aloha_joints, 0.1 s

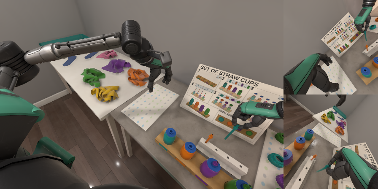R joints 99 58 -113 96 119 -44 -45, 487 -187 201, 0 0 -100, 38 92 0, 0, tips 15 36 124, 16 57 125, 7 44 67, -10 42 60, -21 40 54. L joints 85 66 -75 128 70 -70 42, 430 147 326, 1 -1 -100, -92 39 -1, 68, tips 15 -5 125, 24 -88 125, 6 -88 125, -10 -40 66, -21 -39 60. Torso joints 389. Base. Head 28 42. Camera 80 37 613, 64 34 -68, 46 -89 -1
[1.479, 1.146, -1.305, 2.231, 1.217, -1.224, 0.731, 0.70, 0.015, -0.005, 0.125, 0.024, -0.088, 0.125, 0.006, -0.088, 0.125, -0.010, -0.040, 0.066, -0.021, -0.039, 0.060, 1.725, 1.013, -1.968, 1.679, 2.076, -0.767, -0.783, 0.00, 0.015, 0.036, 0.124, 0.016, 0.057, 0.125, 0.007, 0.044, 0.067, -0.010, 0.042, 0.060, -0.021, 0.040, 0.054, 0.389, 0.000, 0.000, 0.000, 0.483, 0.741]

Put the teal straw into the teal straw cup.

[1.479, 1.146, -1.305, 2.232, 1.217, -1.225, 0.732, 0.70, 0.015, -0.005, 0.125, 0.024, -0.089, 0.126, 0.006, -0.088, 0.125, -0.010, -0.040, 0.066, -0.021, -0.039, 0.060, 1.724, 1.014, -1.967, 1.679, 2.076, -0.767, -0.783, 0.00, 0.015, 0.040, 0.123, 0.016, 0.053, 0.124, 0.007, 0.044, 0.067, -0.010, 0.042, 0.060, -0.021, 0.040, 0.055, 0.389, -0.001, -0.005, 0.015, 0.482, 0.741]
